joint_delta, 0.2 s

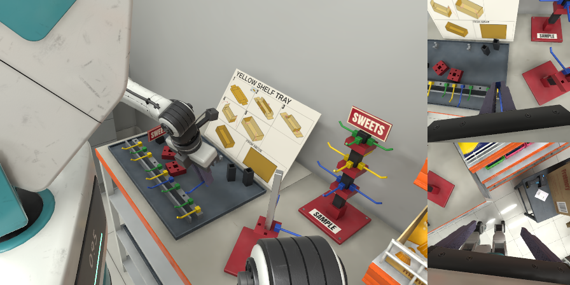R joints 103 40 -78 123 -71 101 -84, 334 -133 276, 0 0 -100, -17 -98 0, 128. L joints 110 90 -113 140 64 -89 90, 353 401 163, 30 26 -92, 64 -77 -1, 13. Torso joints 387. Base. Camera 239 -263 763, 16 80 -58, 99 -17 4

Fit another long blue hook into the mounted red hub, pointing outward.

R500501500500500500499500 L486316527459561473681487 B500500500
